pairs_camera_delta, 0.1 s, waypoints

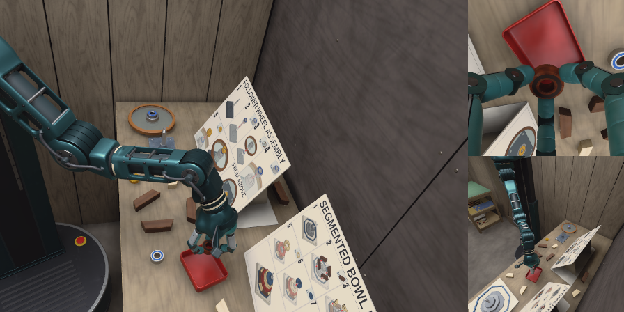R -61 220 883, -18 71 68, -87 -44 23, 29, tips 0 -22 151, 20 12 152, -20 12 152. Base. Camera 876, 18 -72 -67

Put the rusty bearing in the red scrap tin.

position x=-2 y=+18 z=+15 rotation rx=-0.6 ry=+0.2 rz=+0.1 grip=-14 thumb thumb_x=+0 thumb_y=+11 thumb_z=-5 index index_x=-18 index_y=-9 index_z=-9 middle middle_x=+18 middle_y=-8 middle_z=-9 | base forward=+0 left=+0 turn_left=+0.0
